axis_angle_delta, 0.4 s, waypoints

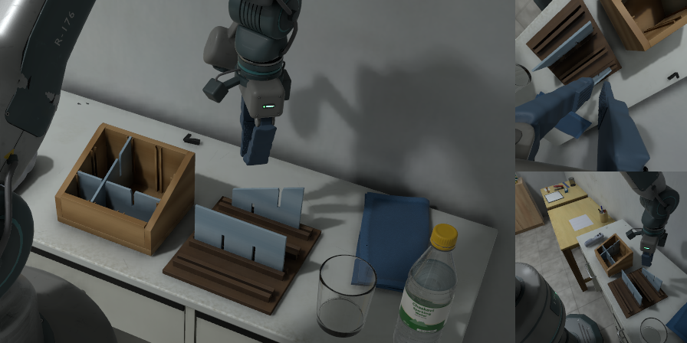R 573 -88 144, 2 2 -100, 80 60 3, 14. Camera -361 -442 880, 74 27 -61, 39 -92 6

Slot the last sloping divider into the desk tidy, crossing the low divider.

position: 0.8 -2.9 -1.1; rotation: -0.01 0.00 -1.00 22.8
